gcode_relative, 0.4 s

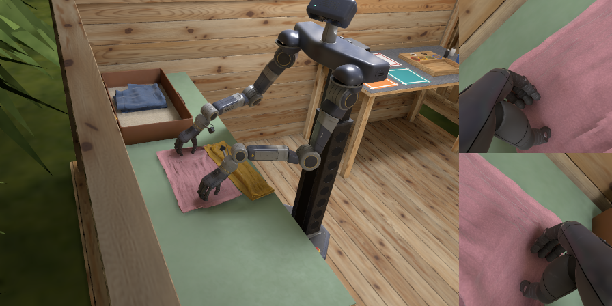R 572 -224 17, 1 0 -100, 100 -3 1, 45, tips 15 16 124, 21 76 125, 4 76 125, -12 77 121, -28 79 109. L 589 101 18, 0 0 -100, -100 3 0, 44, tips 15 -17 125, 21 -76 126, 4 -77 125, -12 -77 122, -28 -78 109. Base. Camera 1168 1273 1165, -40 -71 -58, -90 43 9

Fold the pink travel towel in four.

T1 G91 G1 X-0.4 Y0.5 Z0.3 A0.0 B0.0 C0.0 S41.5
T1 M100 (thumb) 1.2 3.3 0.0
T1 M100 (index) 1.2 -1.6 0.6
T1 M100 (middle) -0.7 -2.2 0.3
T1 M100 (ring) 0.0 -2.1 0.0
T1 M100 (little) 0.0 -2.6 0.0
T2 G91 G1 X-0.2 Y0.0 Z-2.1 A0.0 B0.0 C0.0 S41.8
T2 M100 (thumb) 0.6 -2.4 -0.5
T2 M100 (index) 0.6 2.7 -0.1
T2 M100 (middle) 0.5 2.9 -0.1
T2 M100 (ring) 0.0 2.6 0.0
T2 M100 (little) 0.0 1.6 0.0
